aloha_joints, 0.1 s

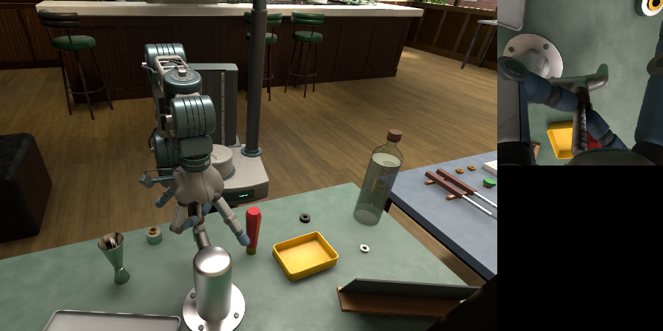R joints 53 -65 2 99 0 79 -129, 487 -61 1075, 0 0 -100, -79 62 0, 14, tips 0 -16 127, 116 0 145, 0 17 127, -116 0 145. Torso joints 582. Base. Camera 987 -54 1556, -82 16 -55, 17 98 4
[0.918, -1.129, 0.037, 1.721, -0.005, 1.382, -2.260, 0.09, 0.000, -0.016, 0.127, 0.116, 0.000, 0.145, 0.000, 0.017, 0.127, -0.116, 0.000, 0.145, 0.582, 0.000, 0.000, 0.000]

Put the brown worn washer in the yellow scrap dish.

[0.904, -1.112, 0.027, 1.677, -0.008, 1.436, -2.261, 0.00, 0.000, -0.015, 0.126, 0.111, 0.000, 0.149, 0.000, 0.014, 0.125, -0.111, 0.000, 0.148, 0.582, 0.000, 0.000, 0.000]
